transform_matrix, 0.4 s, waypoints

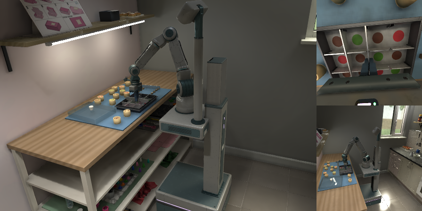R 435 51 49, 0 0 -100, 1 -100 0, 2. Base. Camera -559 1552 781, 44 -80 -40, -89 -46 -6
matrix: 1.000 0.013 0.000 0.435 0.013 -1.000 0.004 0.051 0.001 -0.004 -1.000 0.049; gripper: 0.002
base: 0.000 0.000 0.000

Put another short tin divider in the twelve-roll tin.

matrix: 1.000 0.023 0.001 0.435 0.023 -1.000 0.006 0.051 0.001 -0.005 -1.000 0.031; gripper: 0.000
